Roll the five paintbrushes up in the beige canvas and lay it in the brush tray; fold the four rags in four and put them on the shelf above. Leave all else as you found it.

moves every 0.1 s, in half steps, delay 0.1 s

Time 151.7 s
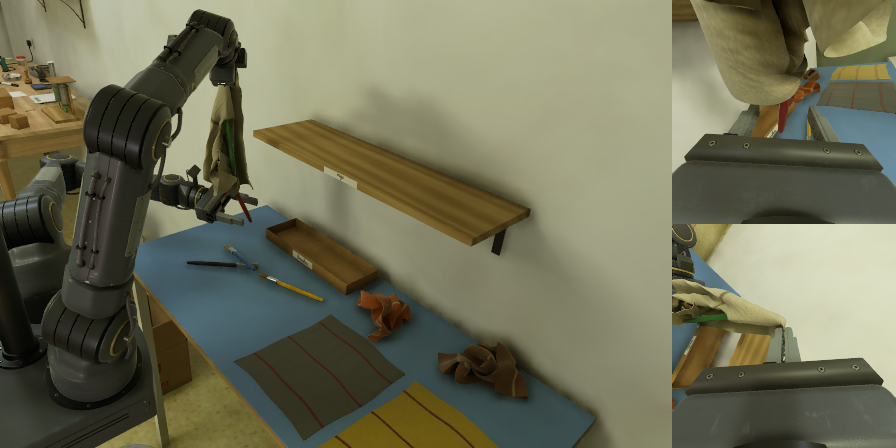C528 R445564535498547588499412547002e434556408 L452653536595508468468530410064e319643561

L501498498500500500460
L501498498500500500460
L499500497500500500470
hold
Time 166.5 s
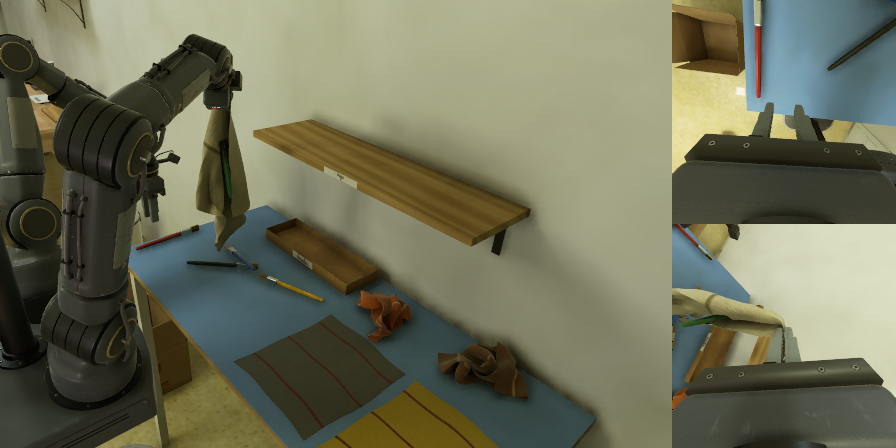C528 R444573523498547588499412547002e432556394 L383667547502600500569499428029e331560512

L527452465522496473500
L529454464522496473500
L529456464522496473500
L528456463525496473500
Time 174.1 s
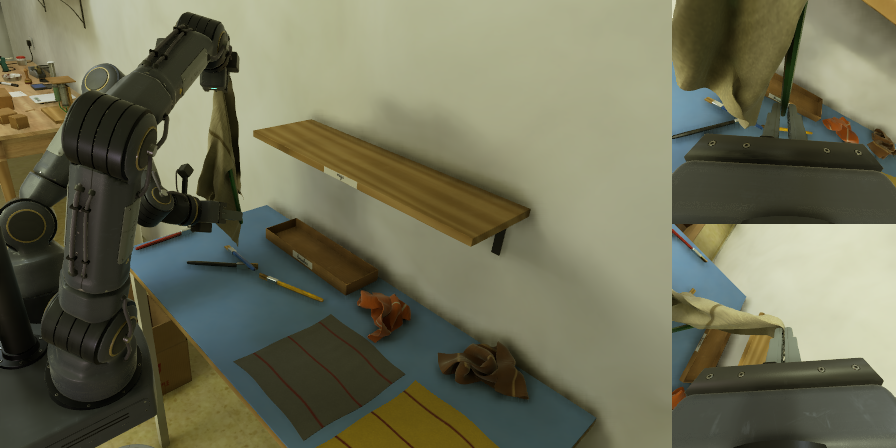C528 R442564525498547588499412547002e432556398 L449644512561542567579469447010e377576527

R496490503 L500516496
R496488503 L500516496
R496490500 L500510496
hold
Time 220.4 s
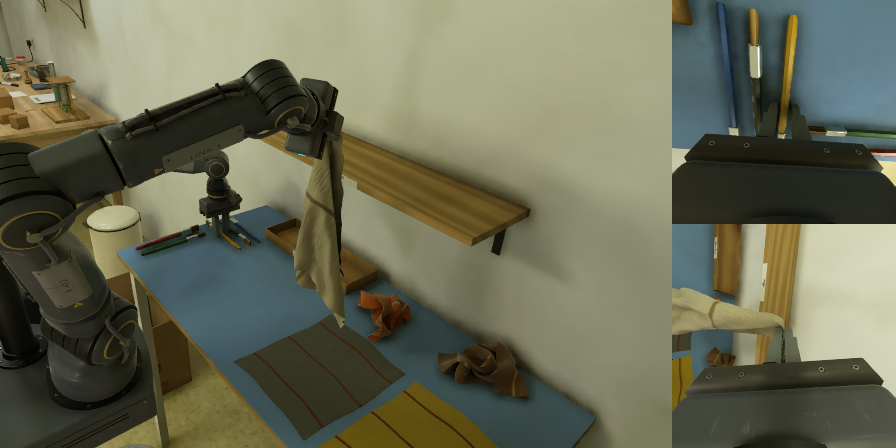C528 R503570455535547581519412543002e419563366 L422697579500600500425500434019e346626564

L498464499e497488498
L499456497e497486498
L499458497499500497503
R496498500500496500500 L499460497492494489500
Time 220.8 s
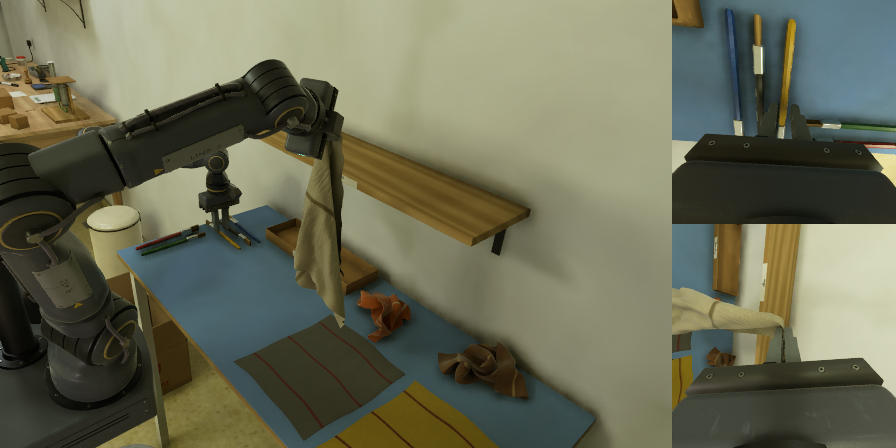C528 R503570455535547581519412543002e419563366 L422693580500600500425500434019e346624563

R495498502500490500500 L497460494486490481505
R492498507500488500500 L495462488482488474500
R488498509500488500500 L495460484482488474507
R483498514500488500500 L494460478482486474500
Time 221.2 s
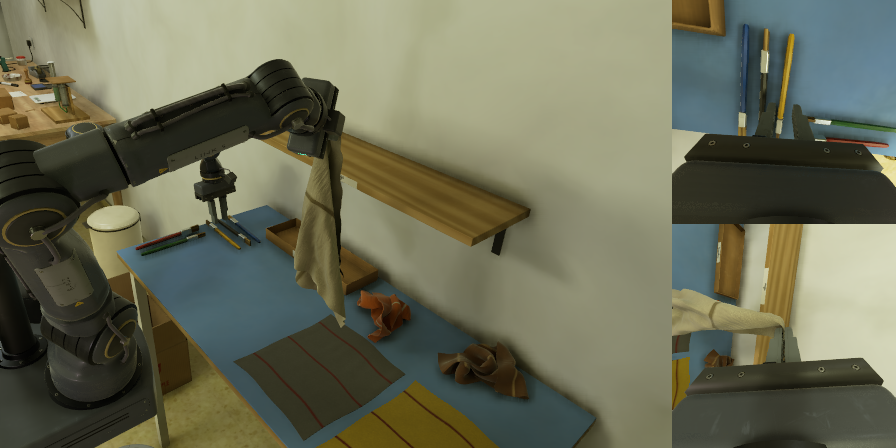C528 R502570456531547583516412544002e420562367 L422683578512599492429503429024e338622563

R480498516500488500500 L495462472482486474500e443516495
R477500521500488500500 L494464467483488472500
R473498524500488500500 L492464461482488474505
R469498526500488500500 L490462456482488474500
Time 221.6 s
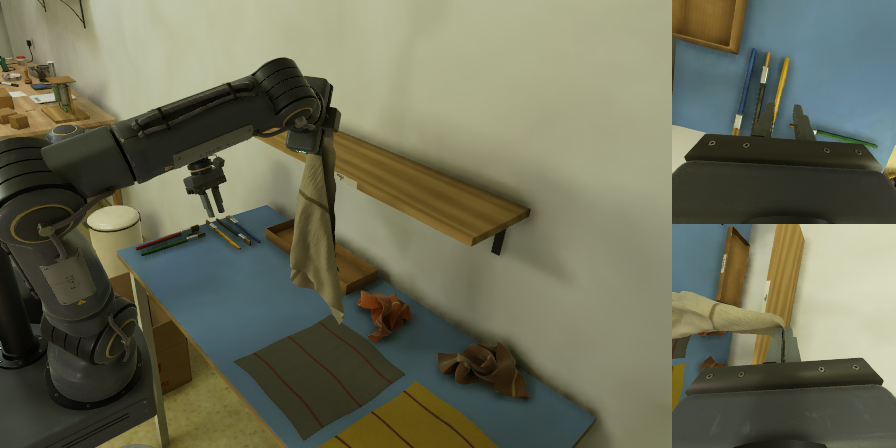C528 R499570460523547585513412546002e422562368 L421676573532593483437507422026e326624562

R467500530502488501500 L490464453482488474503
R463500534502488501500 L488464447482488474500
R461498538501488498500 L489464441482488474500
R457498540501490498500 L490466437482488474500e441530478
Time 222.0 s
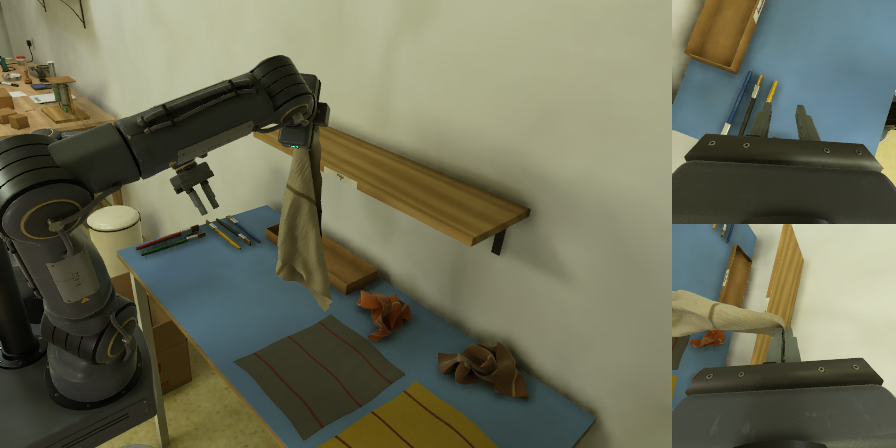C528 R492570467515547587509412546002e423561369 L419668563551582475446508416034e313626559

R455498544500488500500 L487466433482488474505e439536475
R452498544500488500500 L485466429482488474500
R449498550500488500500 L485466425482488474503
R447498550502488501500 L485468420482488474500
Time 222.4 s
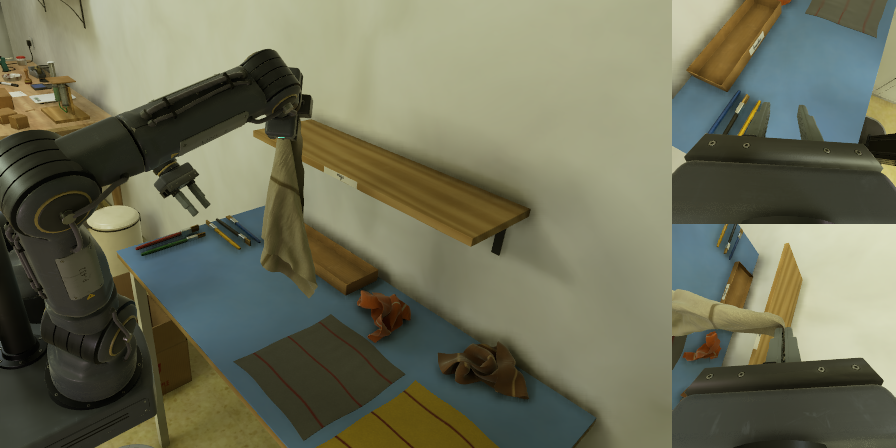C528 R483570477508547588504412547002e424561371 L416661549568568471456506410039e300632553

R445500554502488501500 L484470418482488474503
R442500555500488500500 L484470413483488472500
R442498555501490498500 L484472413484490475500
R463498534501494498500 L488480443489494482500
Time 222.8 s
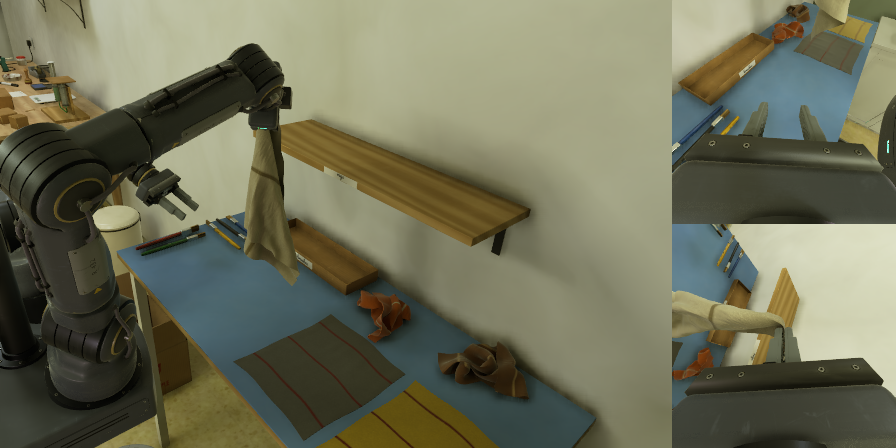C528 R471570488500547588501412547002e426559375 L413655532582550471466502406045e288637545

hold
hold
L501500498
R499498497
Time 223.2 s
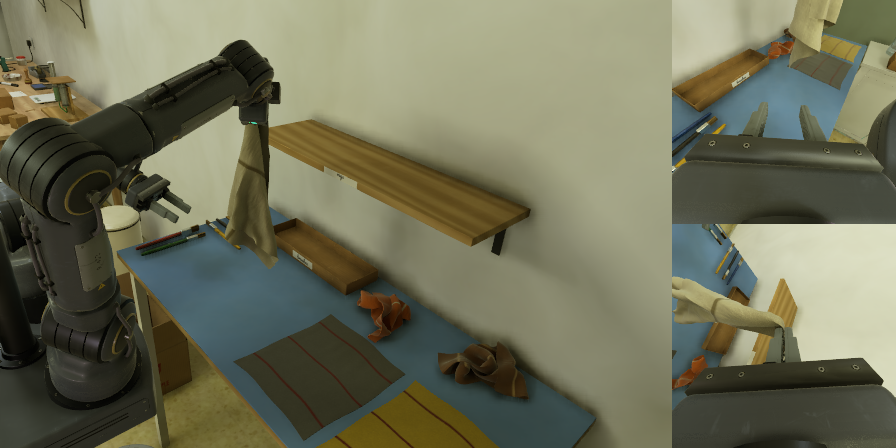C528 R466570493498547588499412547002e426559377 L412652525586542472468500405045e284639541

hold
hold
L501500498
Le503504502
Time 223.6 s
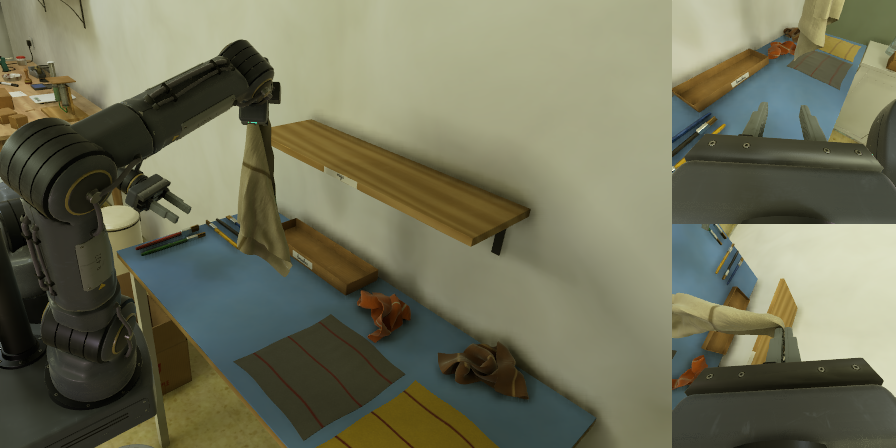C528 R466570493498547588499412547002e426559377 L412652525586542471468500405045e284639541

L499500497
hold
hold
hold
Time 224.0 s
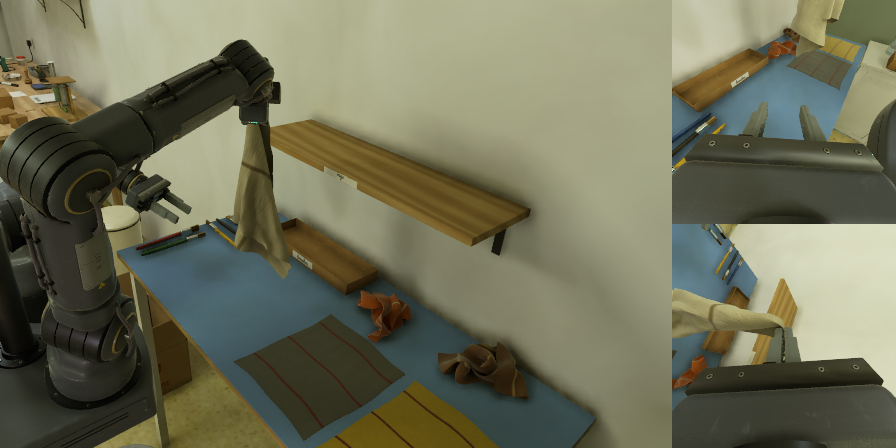C528 R466570493498547588499412547002e426559377 L412653525586542471468500405045e284640541

hold
hold
hold
hold
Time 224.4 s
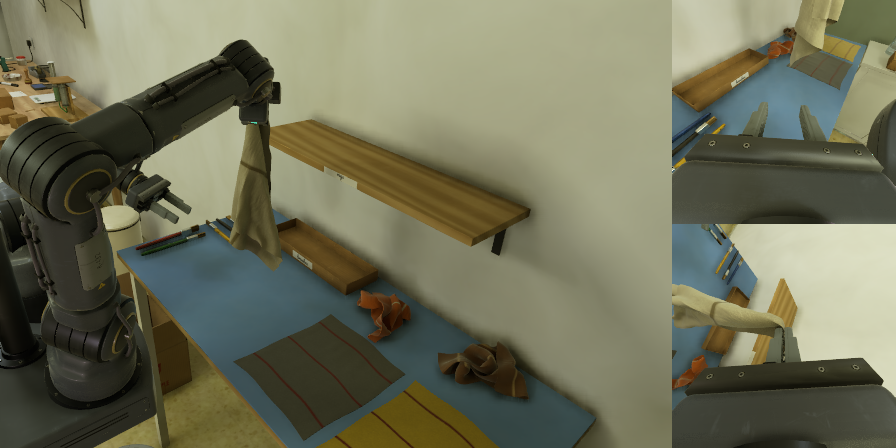C528 R466570493498547588499412547002e426559377 L412653525586542471468500405045e284640541

hold
hold
hold
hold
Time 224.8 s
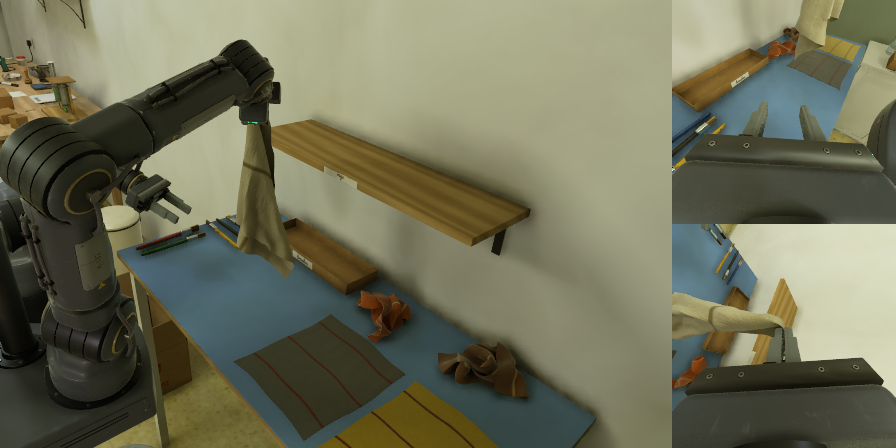C528 R466570493498547588499412547002e426559377 L412653525586542471468500405045e284640541

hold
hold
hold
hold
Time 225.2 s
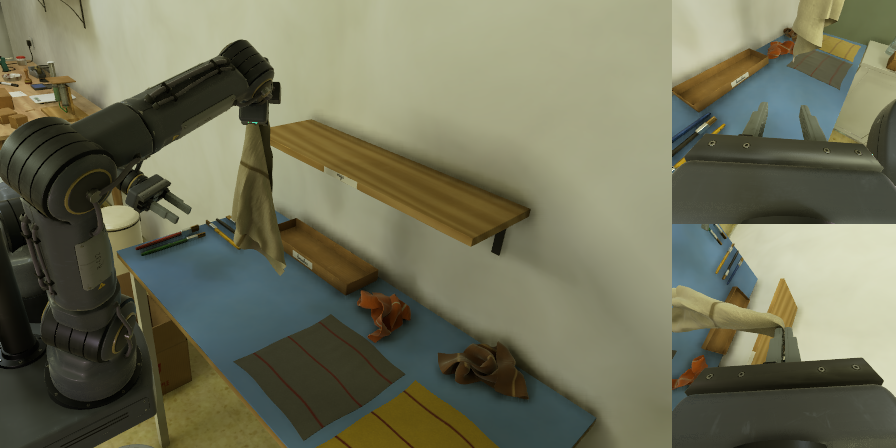C528 R466570493498547588499412547002e426559377 L412653525586542471468500405045e284640541

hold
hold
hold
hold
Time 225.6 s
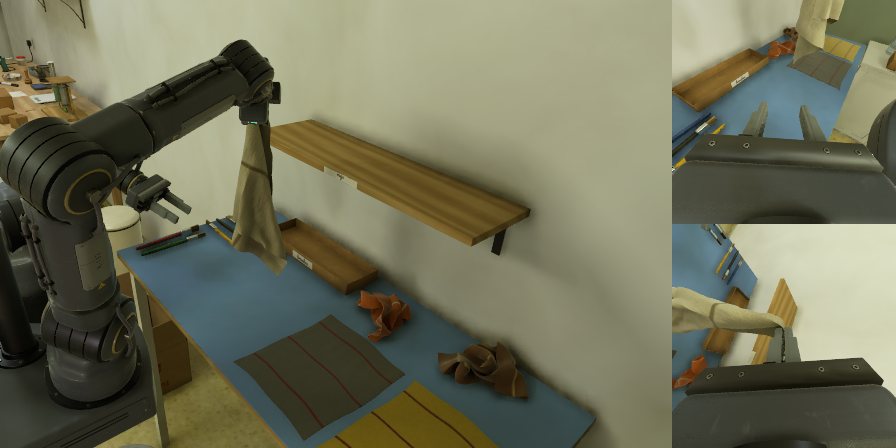C528 R466570493498547588499412547002e426559377 L412653525586542471468500405045e284640541

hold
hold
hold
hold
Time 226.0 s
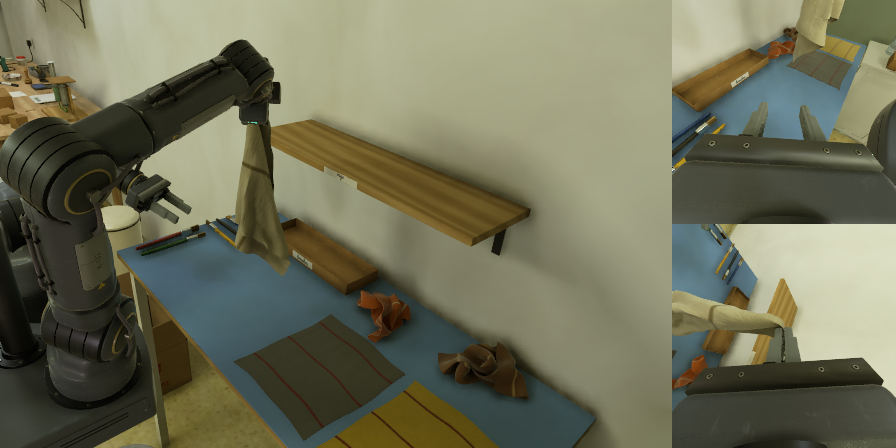C528 R466570493498547588499412547002e426559377 L412653525586542471468500405045e284640541

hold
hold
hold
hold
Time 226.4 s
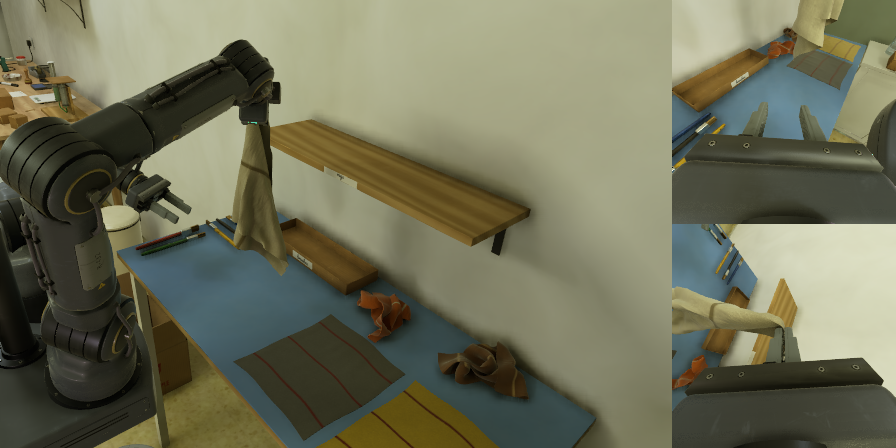C528 R466570493498547588499412547002e426559377 L412653525586542471468500405045e284640541

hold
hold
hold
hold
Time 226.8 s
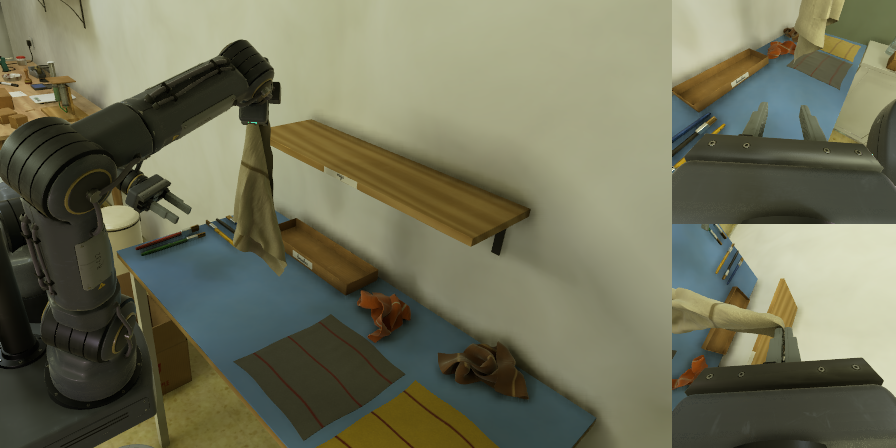C528 R466570493498547588499412547002e426559377 L412653525586542471468500405045e284640541

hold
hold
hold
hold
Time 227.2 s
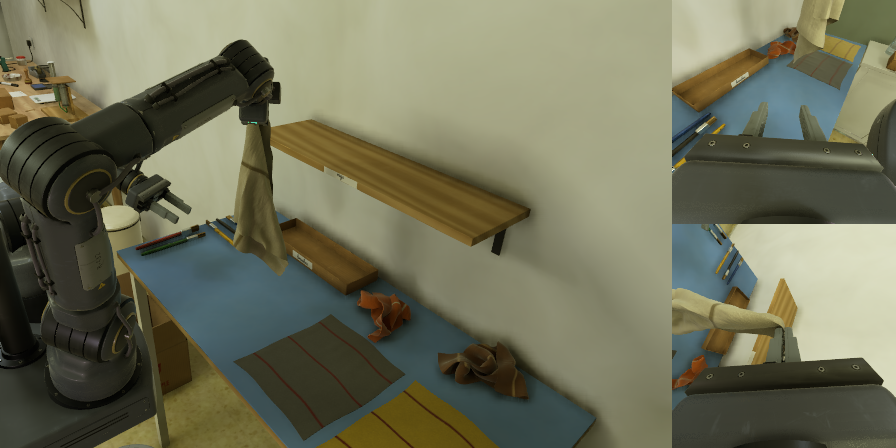C528 R466570493498547588499412547002e426559377 L412653525586542471468500405045e284640541

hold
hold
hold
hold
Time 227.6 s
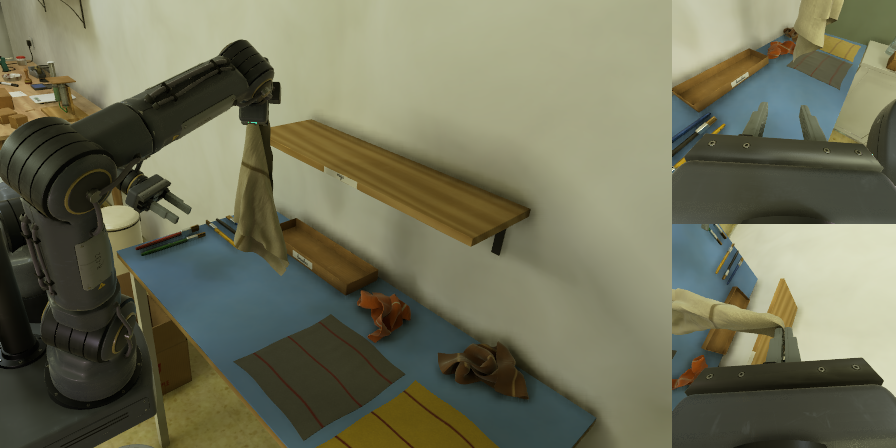C528 R466570493498547588499412547002e426559377 L412653525586542471468500405045e284640541

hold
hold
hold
R499498506499508502500 L511488485500490500500
R498498512496516503500 L522476473500482500500
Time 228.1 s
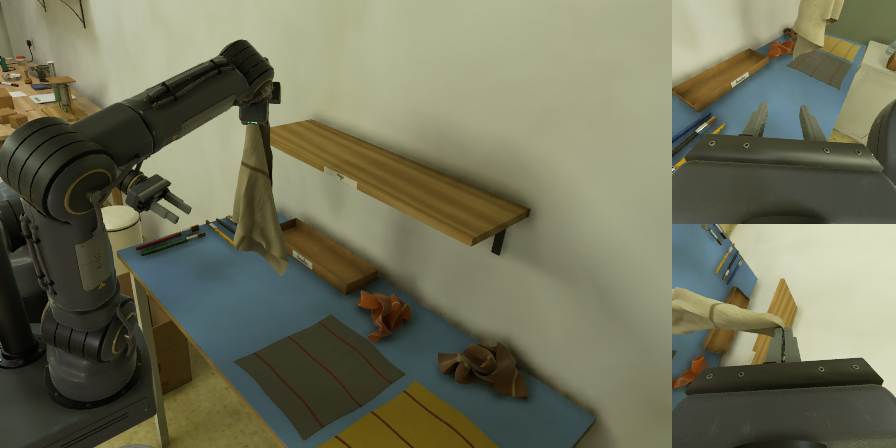C528 R466570493498547588499412547002e426559377 L412653525586542471468500405045e284640541

R497498514497520501500 L526472466500478500500e519360495
R497496514499520502500 L524472470501478498500e529336477
R497496510499516502500 L518476476501482498500
R499496506500512500500 L512484479499488497500
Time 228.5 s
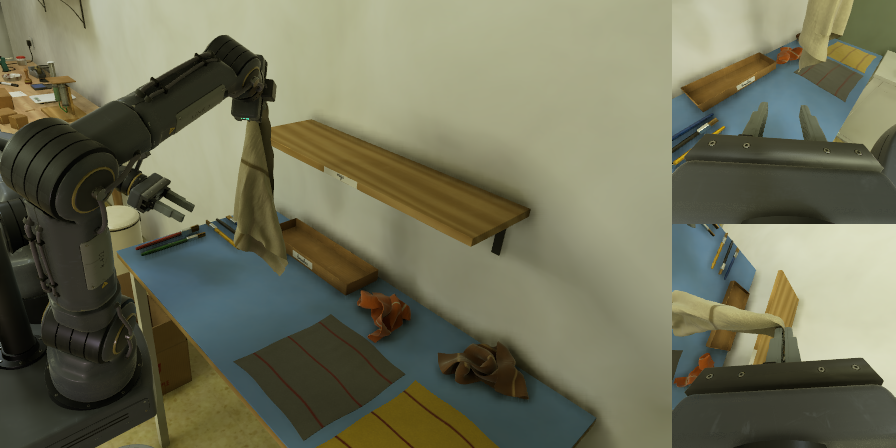C528 R466570497509549587506413548002e426559377 L417648519589542485483501402045e288612540

R498498503498510499500 L509488480499492497500
R498498503499510502500 L510488483500492500500e580346403
R499498506499512502500 L513484482501488498500e592362389
R499498511497516501500 L517478478501484498500e586396392
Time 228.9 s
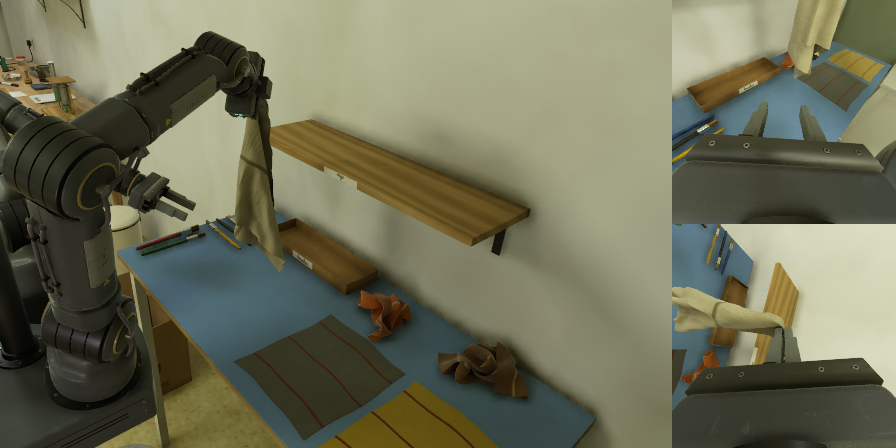C528 R466569498516550585511413548002e427559378 L419645516590542491490501400045e301577523

R498498512497518501500 L520478477501480498500e559438423
R496498511497520501500 L517480478499480497500
R496498511497520501500 L514482478499482497500
R497498510497518501500 L514482478499482497500
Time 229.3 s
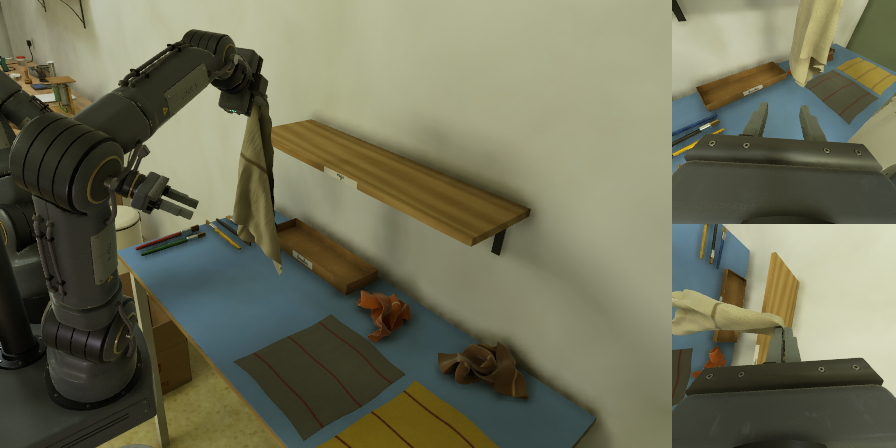C528 R466569501526551582518414548002e427558380 L423641511591541504504501400045e314561506

R497498510499518502500 L514482478501480498500
R498498508498520503500 L514482478501480498500
R497496510496520503500 L513482477498478499500
R497498510497520501500 L512484479498478499500
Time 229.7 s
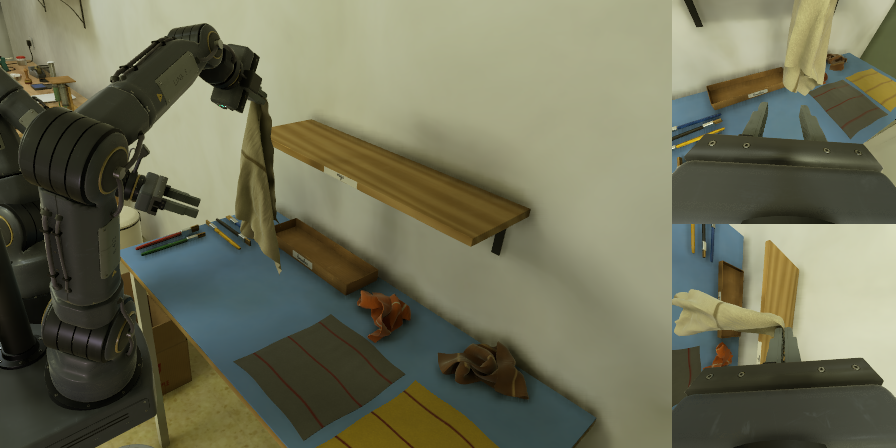C528 R465569503536553576526415547002e428557384 L427637507590540517518501402045e318559504

R497498510497520501500 L513486482500478500500
R498498508496522503500 L512486484500478500500
R499498506496522503500 L512486484500478500500
R497498505497522501500 L509488484499478497500
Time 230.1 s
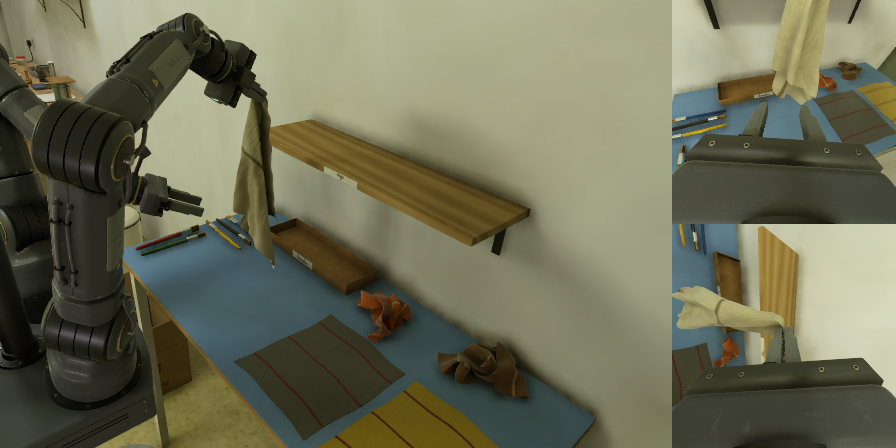C528 R465569505546556569534417545002e428556390 L430634503586539531534501406045e325557501

R497498505497520501500 L508488486499478497500e534486452
R497498505497520501500 L507490488500478500500e530488446
R497500505497520501500 L507490488500478500500e528490442
R498498503497522501500 L505492491501478498500e527492440
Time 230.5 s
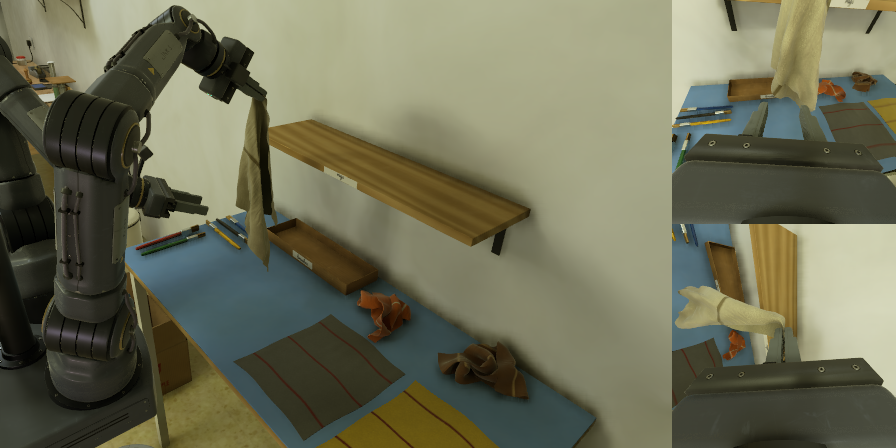C528 R465569507556558560541418541002e428555396 L432632500581539545548501412045e332554491

R499498502496522503500 L505494491501480498500e522496437
R499498502496520503500 L504496493501478498500e520498431
R499498502497520501500 L501496494500478500500e519502430
R497500501497522501500 L501496494500478500500e516504431
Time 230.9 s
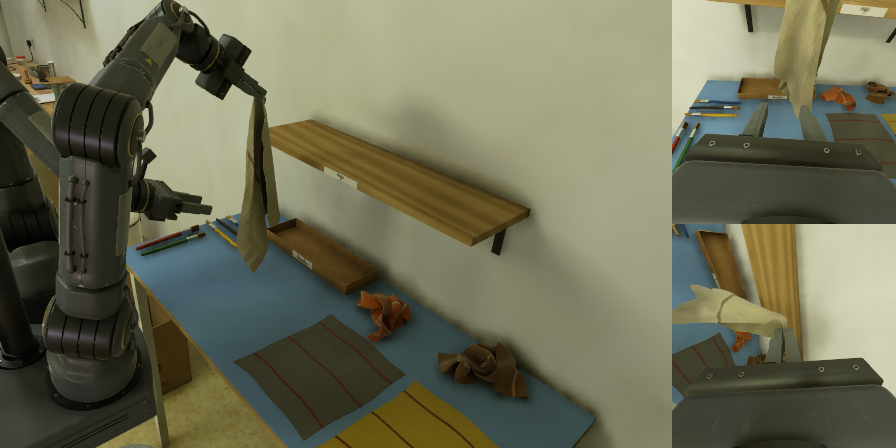C528 R465569508563560549548420536002e426554404 L433631499573538558562501422045e337553478

R496500500497520501500 L500498496501480498500e515506433
R497498501499512502500 L498498499501486498500
R498498499 L498498499
hold
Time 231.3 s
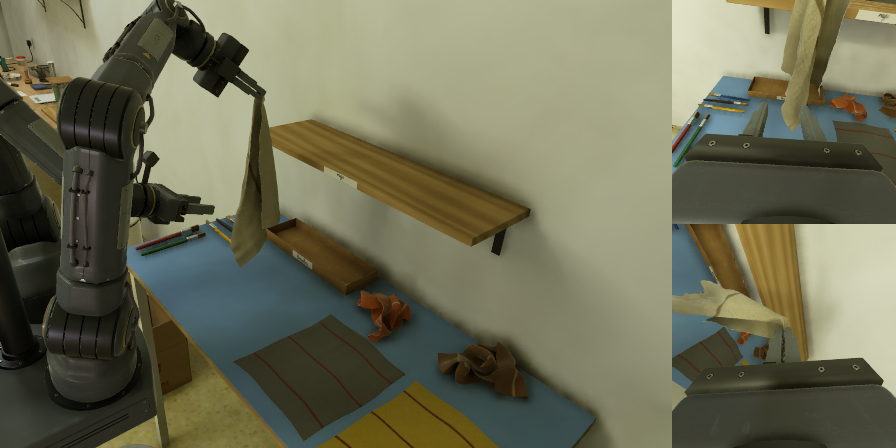C528 R465569508569561539553421530002e425554410 L433630498564537567572500431045e340554465

hold
hold
hold
hold
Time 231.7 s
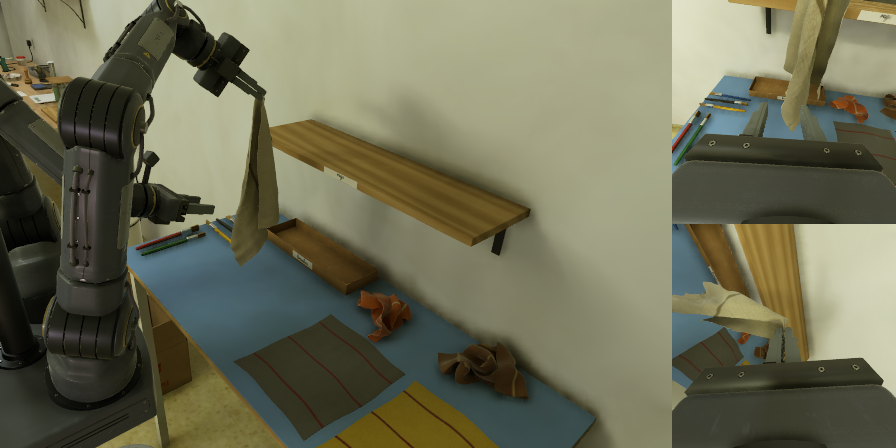C528 R465569508568562539554421530002e425554410 L433630498564537568573500431045e340554465

L499498502
hold
hold
hold
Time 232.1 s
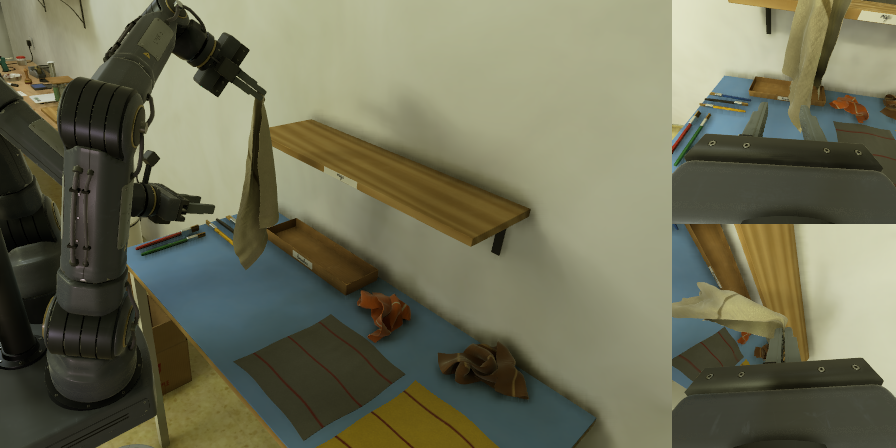C528 R465569508568562539554421530002e425554410 L433630499564537568573500431045e340554465

hold
hold
hold
L498498499
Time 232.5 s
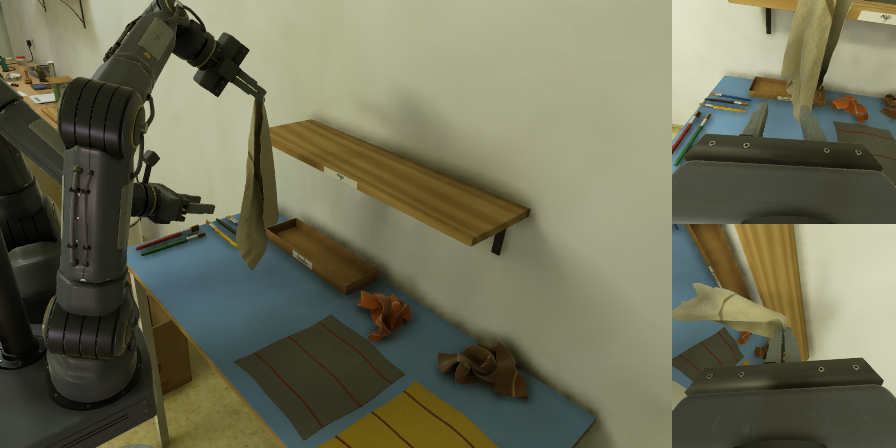C528 R465569508568562539554421530002e425554410 L433630499564537567573500431045e340554465

hold
hold
hold
hold
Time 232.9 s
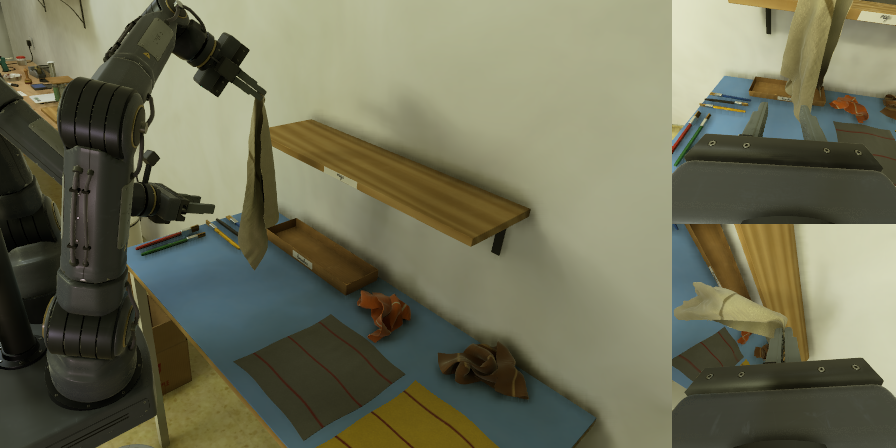C528 R465569508568562539554421530002e425554410 L433630499564537567573500431045e340554465

hold
hold
hold
hold
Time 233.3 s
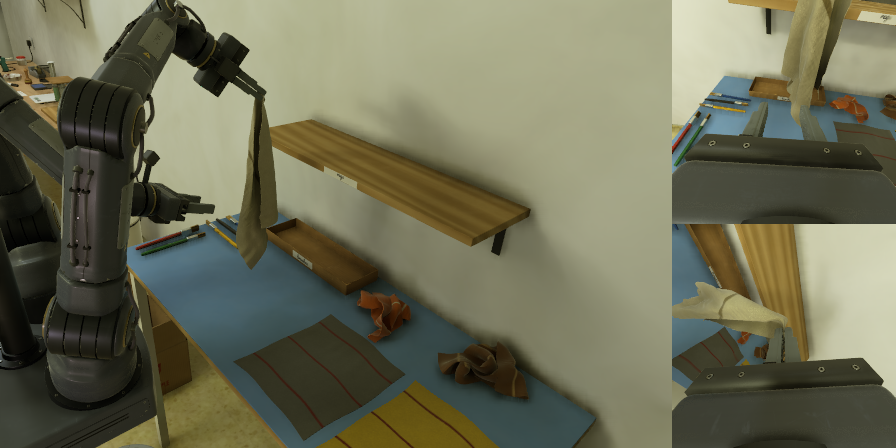C528 R465569508568562539554421530002e425554410 L433630499564537567573500431045e340554465

hold
hold
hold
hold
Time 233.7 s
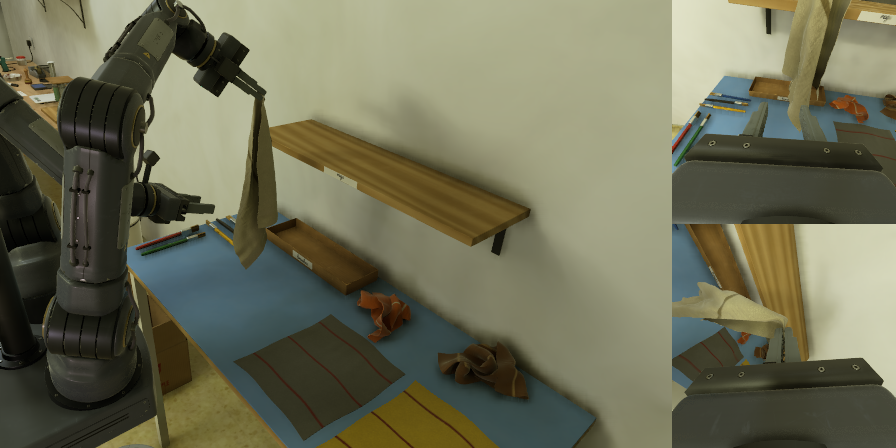C528 R465569508568562539554421530002e425554410 L433630499564537567573500431045e340554465

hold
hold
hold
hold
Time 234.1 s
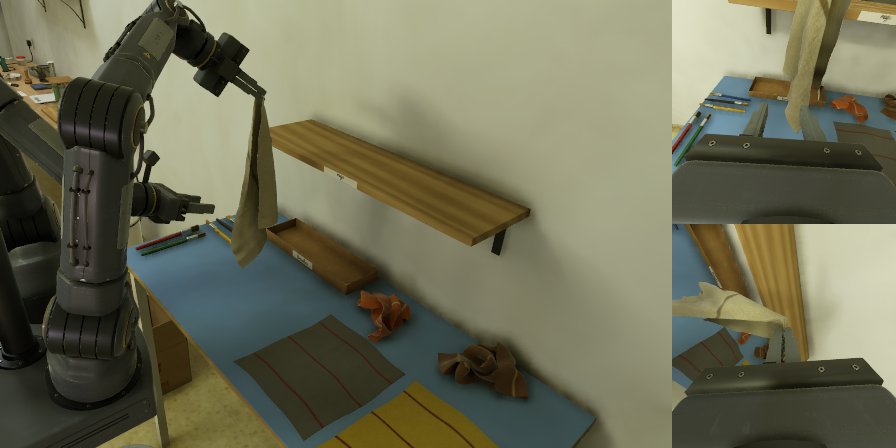C528 R465569508568562539554421530002e425554410 L433630499564537567573500431045e340554465

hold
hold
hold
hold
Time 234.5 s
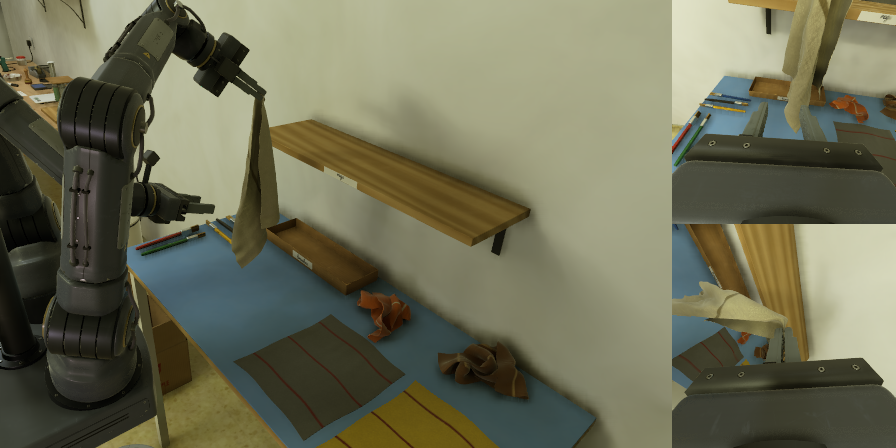C528 R465569508568562539554421530002e425554410 L433630499564537567573500431045e340554465

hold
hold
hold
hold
